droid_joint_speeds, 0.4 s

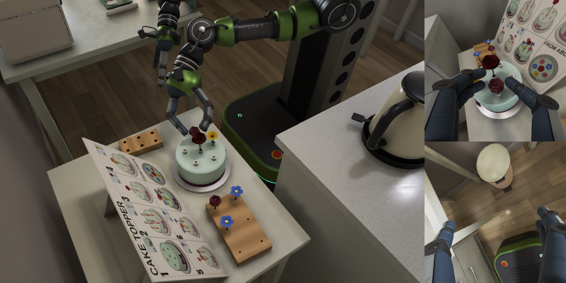R joints -3 -8 92 54 -54 90, 512 -112 27, 36 13 -92, -36 -89 -27, 126, tips 0 -75 146, 12 74 147, -12 74 147. L joints -22 4 84 -52 -55 163, 576 227 120, 26 85 -46, 87 -42 -27, 30, tips 0 24 145, 12 -23 146, -12 -23 147. Torso joints 560. Base. Camera 830 725 730, -34 -55 -77, -85 53 0

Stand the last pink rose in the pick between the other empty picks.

[0.00, 0.00, 0.02, -0.01, -0.01, 0.02, 0.00, 0.000, 0.000, 0.000, 0.000, 0.000, 0.000, 0.000, 0.000, 0.000, 0.00, 0.00, 0.02, 0.01, -0.02, -0.02, 0.76, 0.000, 0.000, 0.000, 0.000, 0.000, 0.000, 0.000, 0.000, 0.000, 0.014, 0.000, 0.000, 0.000]
